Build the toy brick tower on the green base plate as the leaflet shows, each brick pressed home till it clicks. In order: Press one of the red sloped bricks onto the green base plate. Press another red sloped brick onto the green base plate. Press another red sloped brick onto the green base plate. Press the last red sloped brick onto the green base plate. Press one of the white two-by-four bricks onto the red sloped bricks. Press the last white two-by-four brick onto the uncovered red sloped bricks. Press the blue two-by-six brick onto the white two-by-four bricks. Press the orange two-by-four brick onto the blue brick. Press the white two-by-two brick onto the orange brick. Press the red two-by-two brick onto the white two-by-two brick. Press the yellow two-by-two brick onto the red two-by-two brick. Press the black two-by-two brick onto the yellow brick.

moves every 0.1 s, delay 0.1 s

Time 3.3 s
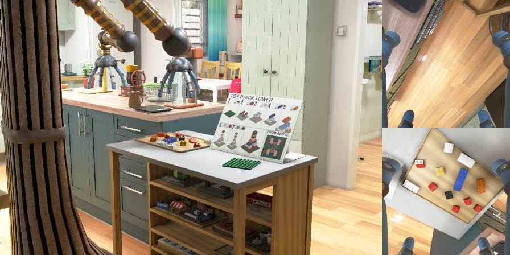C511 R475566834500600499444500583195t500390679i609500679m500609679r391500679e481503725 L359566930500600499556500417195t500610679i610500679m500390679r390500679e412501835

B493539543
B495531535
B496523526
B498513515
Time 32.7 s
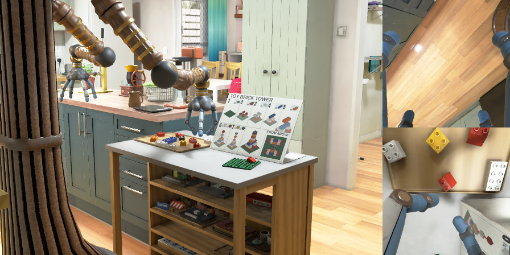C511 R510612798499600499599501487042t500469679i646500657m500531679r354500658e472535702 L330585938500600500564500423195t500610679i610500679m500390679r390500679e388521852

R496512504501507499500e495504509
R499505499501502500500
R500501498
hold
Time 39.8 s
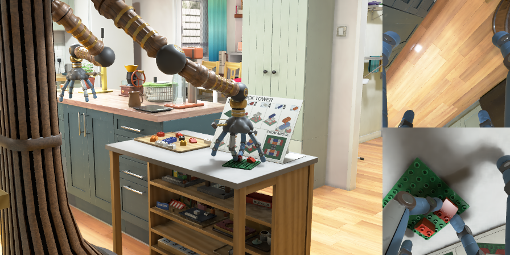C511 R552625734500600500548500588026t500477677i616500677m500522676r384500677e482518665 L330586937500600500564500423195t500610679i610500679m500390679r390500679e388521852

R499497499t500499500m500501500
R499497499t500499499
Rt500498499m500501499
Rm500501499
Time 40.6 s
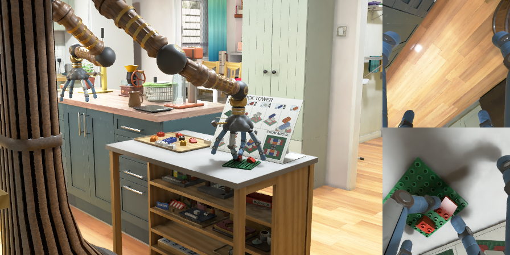C511 R552621734500600500548500588034t500473677i624500673m500526677r376500673e483516663 L330585937500600500564500423195t500610679i610500679m500390679r390500679e388521852

R490469505500492500500t500496502i520500487m500504502r478500485
R479460512500485500500i516500489m500503501r485500489
R464465520500476500500i512500491m500502501r490500492e505486488
R450477529500467501500i507500494e506488494
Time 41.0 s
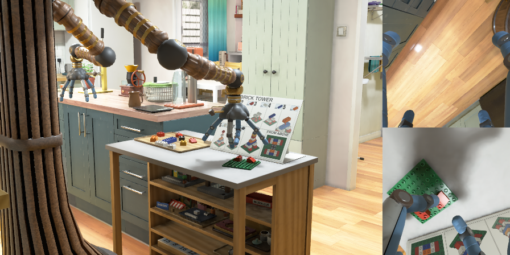C511 R543608739501600500527500596040t500470679i643500660m500529678r357500660e484511657 L330585937500600500564500423195t500610679i610500679m500390679r390500679e388521852

R444489533500462501500i503500497e508491501
R442496535500461501500i505500496m500501500r498500499
R444499538500461501500i503500497
R447499542500461501500i504500496
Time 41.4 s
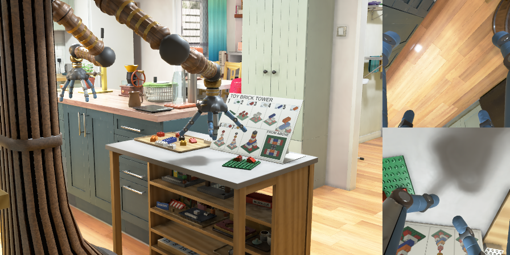C511 R516605757501600500463500593041t500470679i644500659m500530679r354500658e487508658 L330585937500600500564500423195t500610679i610500679m500390679r390500679e388521852

R455499548500461501500
R463499554500461501500e525491551
R472500560500461501500e526489561
R481499563500461501500
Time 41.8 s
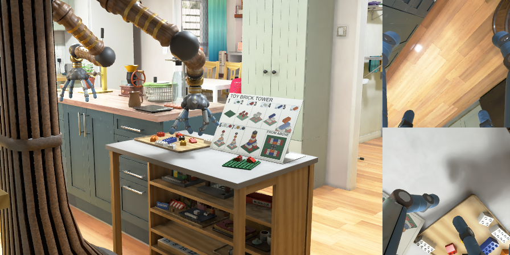C511 R503605778500600500421500561042t500470679i646500657m500531679r355500659e497504679 L330585937500600500564500423195t500610679i610500679m500390679r390500679e388521852

R491499565500461500500
R498499566501462500500
R502501565501462500500
R503505563501462500500
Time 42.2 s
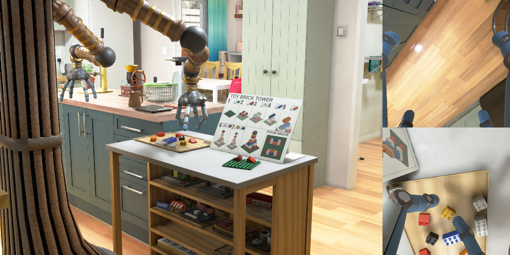C511 R501606807500600499400500506042t500470679i646500657m500531679r355500659e503499710 L330585938500600500564500423195t500610679i610500679m500390679r390500679e388521852

R504514556502463500500e491495566
R504522545502466500500e486500556
R503523526502474499500
R502519508502484499500
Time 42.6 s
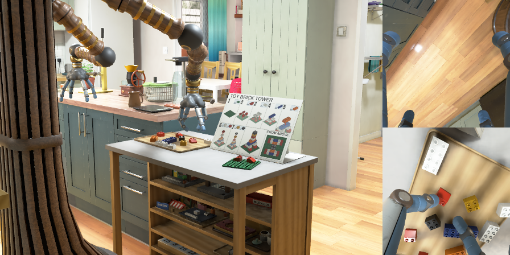C511 R502615828499600499411499454042t500470679i646500657m500531679r355500659e498498734 L330586938500600500564500423195t500610679i610500679m500390679r390500679e388521851

R502510499501493499500
hold
R500500497501500500500
hold
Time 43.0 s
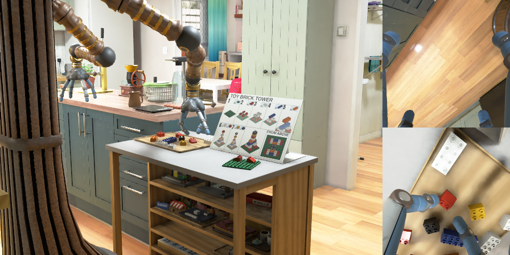C511 R503617828499600500413499451042t500470679i646500657m500531679r355500659e497499734 L330585937500600500564500423195t500610679i610500679m500390679r390500679e388521851

hold
hold
hold
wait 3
R499505498
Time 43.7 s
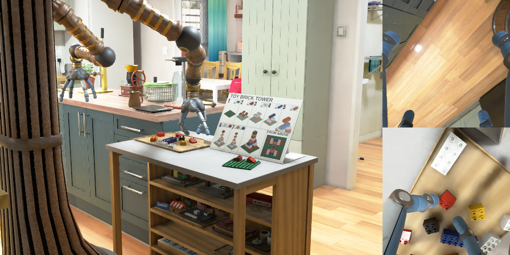C511 R503617828500600500413500451042t500470679i646500657m500531679r355500659e497499734 L330586938500600500564500423195t500610679i610500679m500390679r390500679e388521852

R499511498
R499515498
R499516499
R499513499500501499500
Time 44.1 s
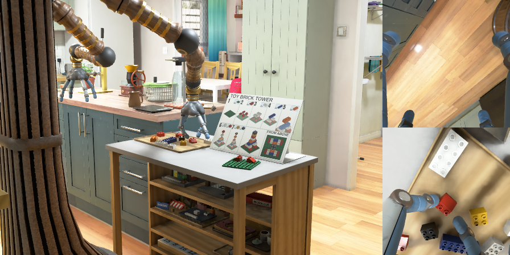C511 R503624828499600500413499451042t500470679i646500657m500531679r355500659e494503736 L330586938500600500564500423195t500610679i610500679m500390679r390500679e388521852

R500508499
R500503498
hold
hold
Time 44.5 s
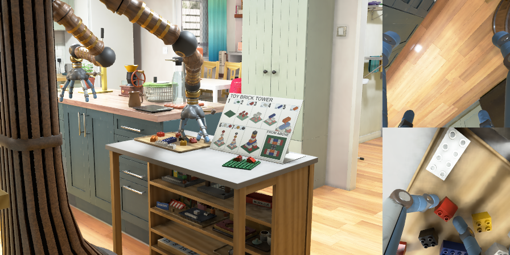C511 R503625828500600500412500452042t500470679i646500657m500531679r355500659e493504736 L330586938500600500564500423195t500610679i610500679m500390679r390500679e388521852

R500499499
Rt500503500m500498500
Rt500505500m500492500
Rt500505500m500490500
Rt500505500m500495500
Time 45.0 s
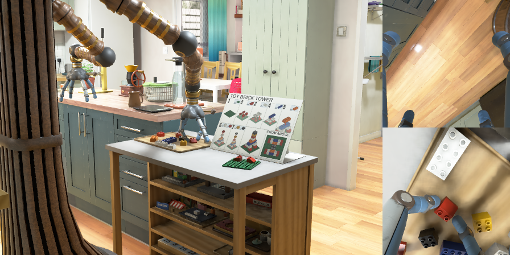C511 R503626828500600500412500452032t500474679i646500657m500525679r355500659e493504736 L330586938500600500564500423195t500610679i610500679m500390679r390500679e388521852

Rt500505500m500495500
Rt500504498i499500501m500495497
Rt500509495i494500505m500484492r502500502
Rt500514491i493500506m500476486r506500505
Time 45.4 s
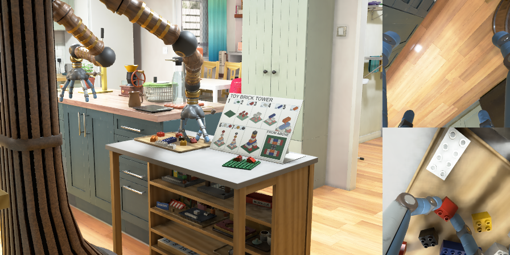C511 R503625828500600500412500452027t500476679i643500659m500522679r356500660e493504736 L330586938500600500564500423195t500610679i610500679m500390679r390500679e388521852

Rt500514492i492500506m500479488r510500508
Rt500514492i492500506m500478487r509500507
Rt500515492i492500506m500477487r508500506
Rt500516491i492500505m500476486r508500506
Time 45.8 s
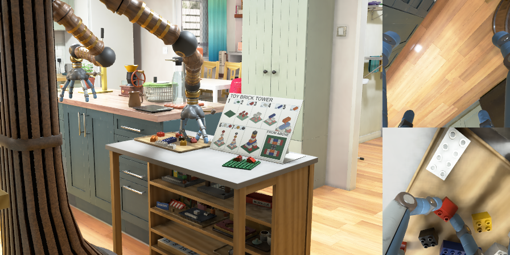C511 R503625828500600500412500452026t500477678i634500667m500522678r366500668e493504736 L330586938500600500564500423195t500610679i610500679m500390679r390500679e388521852

R500498499i492500505r508500505
R500491499i492500505r505500503
R500483496i492500505r502500501e507491496
R500476481i492500505r504500502e515487480
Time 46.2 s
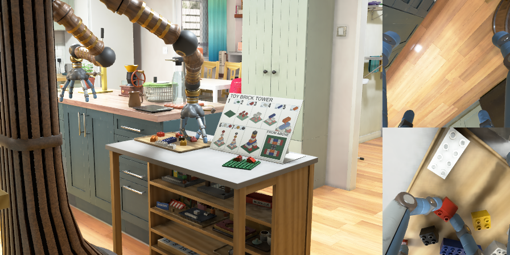C511 R503622827500600500412500452025t500477678i626500672m500522678r373500672e495502735 L330586938500600500564500423195t500610679i610500679m500390679r390500679e388521852

R499473465500502501500i491500504e519486463
R500478449500510501500i492500504r505500502
R500488438500519501500r504500502
R501495434500529501500r505500502
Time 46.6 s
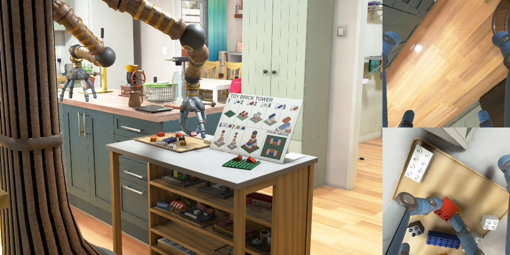C511 R503613807500600501406501465025t500477678i616500677m500522678r378500674e503498712 L330586938500600500564500423195t500610679i610500679m500390679r390500679e388521852

R501499434500538501500r505500502e497510437
R504500434499543501500e491512437
R508500436499544501500r503500501e484514438
R513501437499544501500e479514441
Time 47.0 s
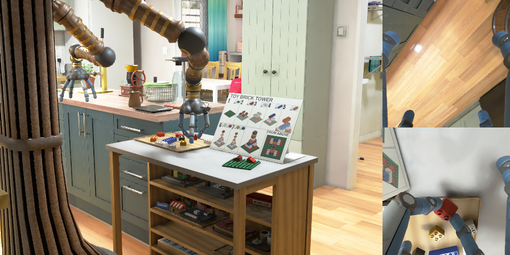C511 R505613779500600501403500526025t500477678i615500677m500522678r383500676e499503682 L330585937500600500564500423195t500610679i610500679m500390679r390500679e388521852

R519501438499544500500
R525500440499543500500
R530499444499543500500
R535500447499543501500
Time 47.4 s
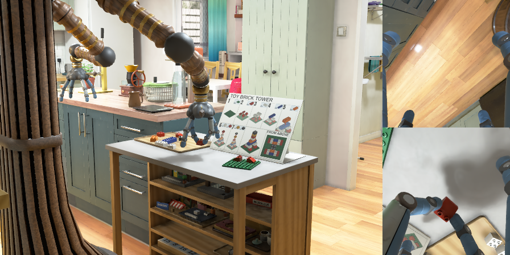C511 R517613750500600501447500585025t500477678i615500677m500522678r384500677e487508658 L330585937500600500564500423195t500610679i610500679m500390679r390500679e388521852

R539500450499543500500
R542500451499543500500e483507482
R541502453500542500500e486507488
R539504456500541499500
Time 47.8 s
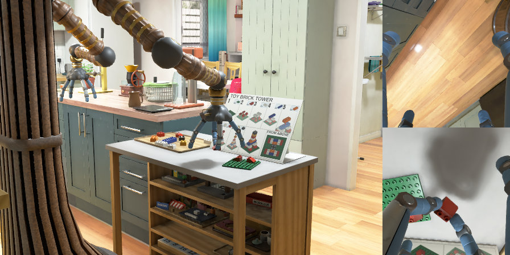C511 R536614729499600501510499599025t500477678i615500677m500522678r384500677e478512649 L330585937500600500564500423195t500610679i610500679m500390679r390500679e388521852

R534507462499538499500
R522510475499529499500
R510511489499518499500
R503507497499508499500
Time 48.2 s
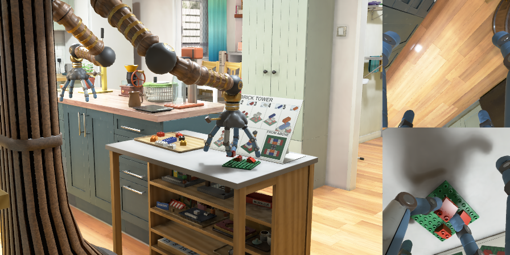C511 R544618720499600500547500588025t500477678i615500677m500522678r384500677e473517649 L330585937500600500564500423195t500610679i610500679m500390679r390500679e388521852

hold
hold
hold
hold
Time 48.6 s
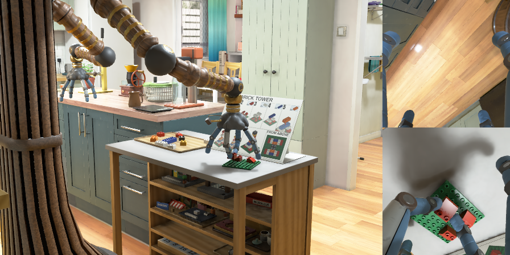C511 R544619720500600500548500588025t500477678i615500677m500522678r384500677e473517649 L330585937500600500564500423195t500610679i610500679m500390679r390500679e388521852

hold
R498499501
R498499502
hold
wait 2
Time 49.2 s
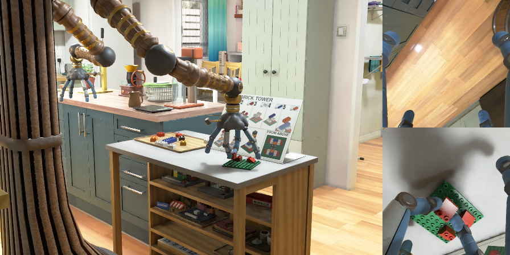C511 R544619720500600500547500588025t500477678i615500677m500522678r384500677e473517650 L330585937500600500564500423195t500610679i610500679m500390679r390500679e388521852

R499503499
R499507499
R498510500
R499510500
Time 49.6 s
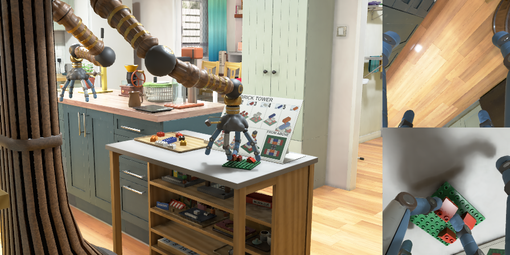C511 R544622720500600500547500588025t500477678i615500677m500522678r384500677e473518651 L330585937500600500564500423195t500610679i610500679m500390679r390500679e388521852

R499507499
R499505499
R498504500
R498505500e503500503
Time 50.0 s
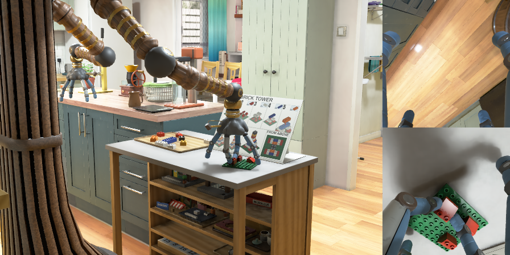C511 R544624720500600500547500588025t500477678i615500677m500521678r384500677e473519652 L330585937500600500564500423195t500610679i610500679m500390679r390500679e388521852

R499506500
R499507500
R499508500
R498509500
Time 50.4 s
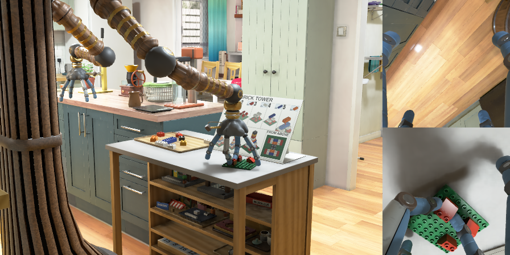C511 R544625720500600500547500588025t500477678i615500677m500522678r384500677e473519652 L330585937500600500564500423195t500610679i610500679m500390679r390500679e388521852

hold
hold
R499509500
hold
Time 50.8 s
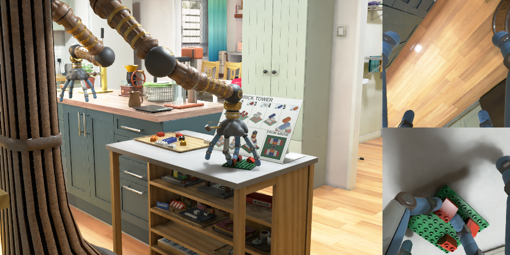C511 R544626720500600499547501588025t500477677i615500677m500521678r384500677e474519653 L330586937500600500564500423195t500610679i610500679m500390679r390500679e388521852

R498508500t500512494m500481490
R498503500t500504498m500493497
R498499500t500499500m500501500
R498498500t500499500
R498498500t500499500m500502500
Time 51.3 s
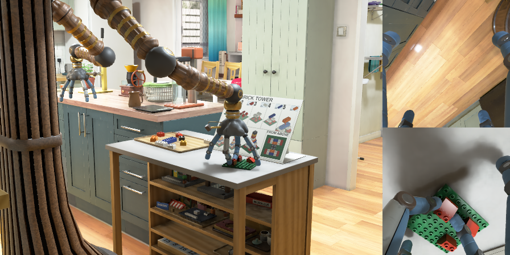C511 R544625720500600499547501588028t500475678i615500677m500523678r384500677e473519652 L330585937500600500564500423195t500610679i610500679m500390679r390500679e388521852

Rt500498500m500502500
R499497500t500496500m500504500
R499497500t500497499
R499495499t500499500i510500495m500504500r490500495
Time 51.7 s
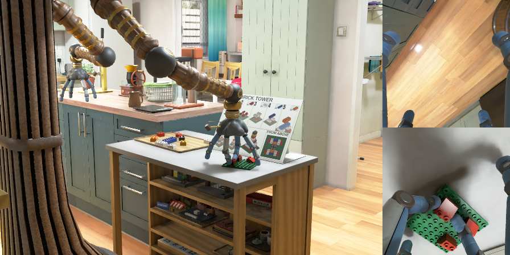C511 R544625720500600500547500588034t500472678i615500677m500526678r384500677e473519652 L330585937500600500564500423195t500610679i610500679m500390679r390500679e388521852

R499490499t500499500i519500490m500504500r483500491
R498483502t500499501i523500486m500503501r483500490
R492475511r484500489
R484470523t500499501i511500491r487500490e506494500
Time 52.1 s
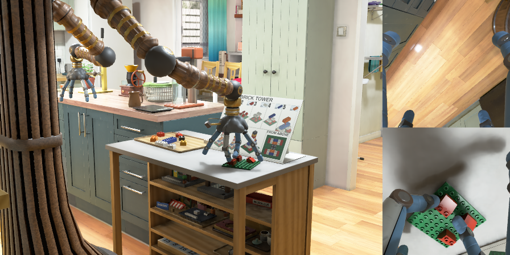C511 R543620721500600500547500588040t500470678i635500667m500530678r368500668e473518650 L330585937500600500564500423195t500610679i610500679m500390679r390500679e388521852

R475477537i508500493r489500492e507499509
R469488547i506500495r492500494e506506519
R466496552i504500497e505511525
R466498552e505512528
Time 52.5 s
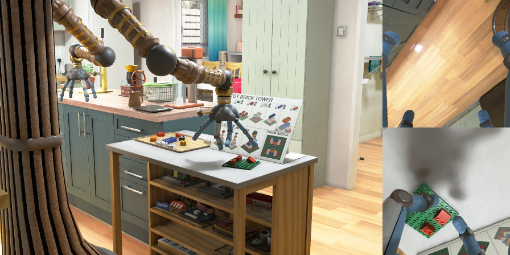C511 R533611738500600500547500588041t500470679i645500659m500530679r355500658e475519655 L330585937500600500564500423195t500610679i610500679m500390679r390500679e388521852

R465499552e505513531
R466499552501501500500e505512533
R467500553e506511536
R469500553
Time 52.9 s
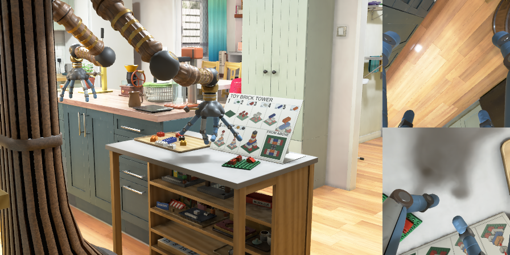C511 R518611761500600500548500587041t500470679i646500658m500530679r354500658e477524669 L330585937500600500564500423195t500610679i610500679m500390679r390500679e388521852

R470500554
R472499554
R474499555e507504549
R476499555e508500551
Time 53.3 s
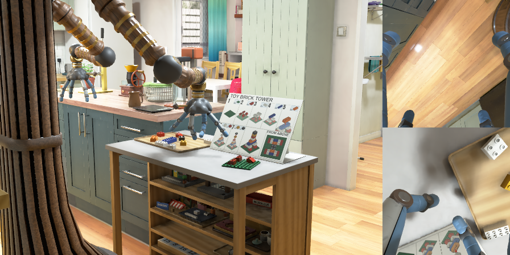C511 R506611785500600500548500588041t500470679i646500658m500530679r354500658e479528688 L330585937500600500564500423195t500610679i610500679m500390679r390500679e388521852

R477499556e506499553
R478499557e503498555
R481499557e502495557
R483499558e501491559
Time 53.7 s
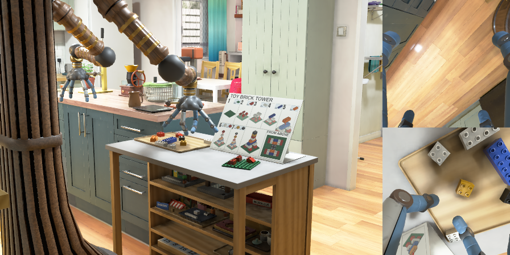C511 R496611811500600499548501588041t500470679i646500658m500530679r354500658e481527712 L330585938500600500564500423195t500610679i610500679m500390679r390500679e388521851

R484499558e498488560
R485499558e496485561
R485499557
R486500556
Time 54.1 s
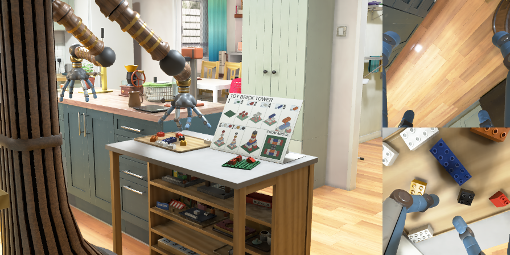C511 R489612840500600499548501588041t500470679i646500658m500530679r354500658e479521738 L330586938500600500564500423195t500610679i610500679m500390679r390500679e388521851

R487503553
R489506548
R493509532
R498510515
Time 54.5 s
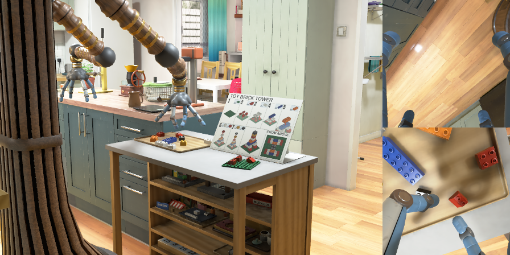C511 R483615860500600499548501588041t500470679i646500658m500530679r354500658e470514761 L330586938500600500564500423195t500610679i610500679m500390679r390500679e388521851

R501506503502501499500
hold
R501499498501500500500
hold
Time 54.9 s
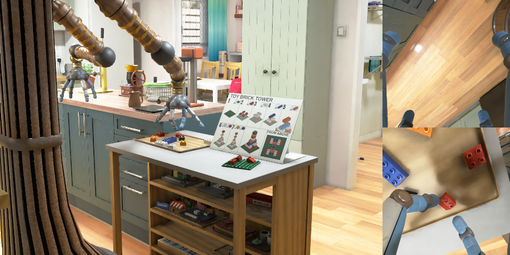C511 R483617862500600500549500587041t500470679i646500658m500530679r354500658e469514763 L330585937500600500564500423195t500610679i610500679m500390679r390500679e388521851

R500499499
hold
hold
R500499497
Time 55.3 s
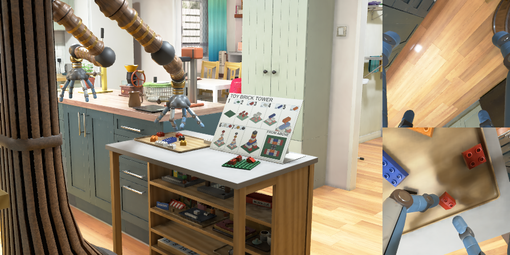C511 R483617862500600500549500587041t500470679i646500658m500530679r354500658e469514763 L330586938500600500564500423195t500610679i610500679m500390679r390500679e388521851

R501499496
hold
hold
hold
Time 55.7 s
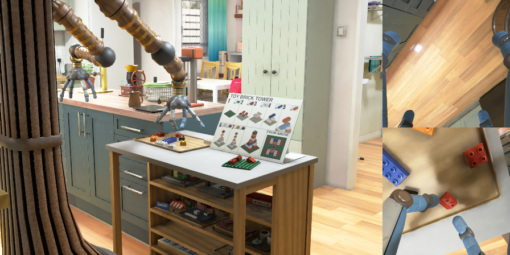C511 R484617861500600500549500587041t500470679i646500658m500530679r354500658e469514762 L330586938500600500564500423195t500610679i610500679m500390679r390500679e388521851

R499504498
R500510497
R500514497500499500500
R500515497
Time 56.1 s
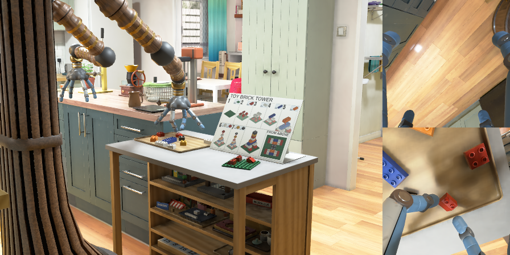C511 R484621861500600500548500588041t500470679i646500658m500530679r354500658e467515763 L330586938500600500564500423195t500610679i610500679m500390679r390500679e388521851

R499513498
R499509498
hold
hold
